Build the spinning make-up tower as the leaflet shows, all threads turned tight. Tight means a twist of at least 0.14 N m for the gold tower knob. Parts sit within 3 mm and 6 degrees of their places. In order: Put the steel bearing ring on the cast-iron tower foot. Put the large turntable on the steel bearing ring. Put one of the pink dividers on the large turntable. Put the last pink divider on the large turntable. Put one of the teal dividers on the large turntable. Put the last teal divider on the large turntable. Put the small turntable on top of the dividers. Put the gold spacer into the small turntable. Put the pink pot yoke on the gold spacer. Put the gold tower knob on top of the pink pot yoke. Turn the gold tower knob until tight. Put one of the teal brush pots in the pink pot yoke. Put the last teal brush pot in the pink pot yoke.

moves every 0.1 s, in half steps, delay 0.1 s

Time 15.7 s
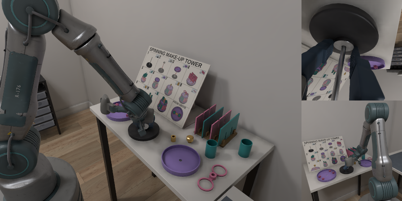C529 R489631440496579561400492504043e437505381

hold
hold
hold
hold
R498476481
R499452463498500501500
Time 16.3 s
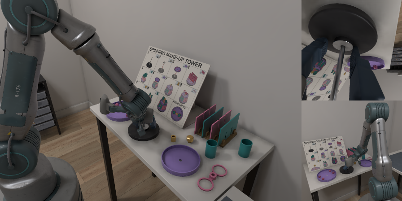C529 R488631440496579561400492504054e436505381

R492438453492498503500
R480442457488494507460
R445464474482494509500
R411490496476496511500
R396502522477492510500
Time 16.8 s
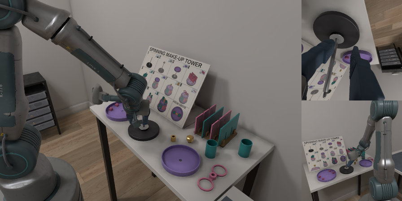C529 R481619430490585552401487503028e422500375

R401506541482486509500
R411506558485480509500
R422504573486474508500
R435500586488468507500
R442500592489466506500
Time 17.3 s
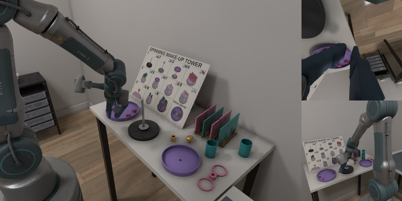C529 R457620445477591534403480489014e414499378

R447504592489464506500
R450510586491466505500
R464518568492474503500
R476524544496484501500
R487516520498492501500
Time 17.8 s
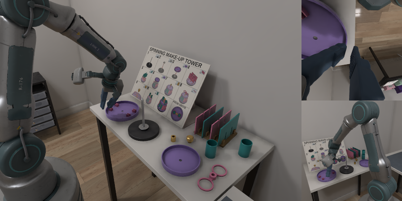C529 R446624467467593516410474465014e422503395

R496504505
hold
R499498498503500500500
R499498498
hold
